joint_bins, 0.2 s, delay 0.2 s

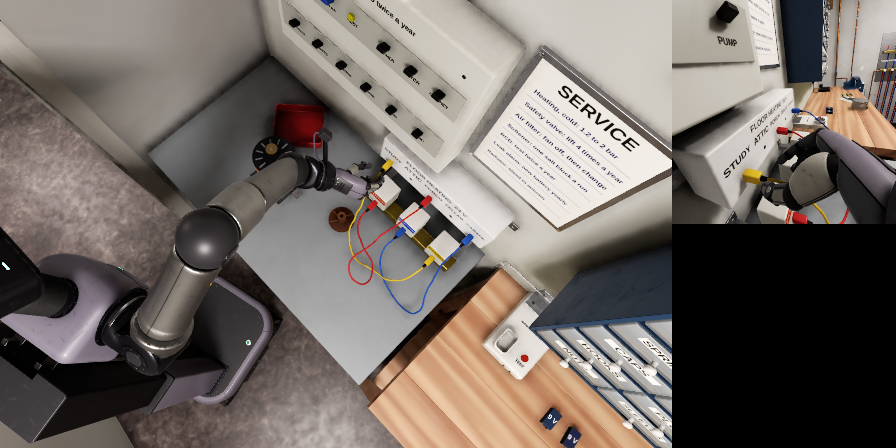R joints 142 9 3 100 78 53 18, 600 -320 238, 79 -22 -57, -27 -96 0, 16, tips 13 19 104, 13 59 105, 6 37 62, -9 34 55. Torso joints 845. Base. Camera 232 -443 1154, 23 14 -96, 53 -85 1

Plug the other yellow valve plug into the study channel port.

127 128 128 128 128 128 128 54 128 128 128 128 128 128 128 128 128 128 128 128 128 128 128 128
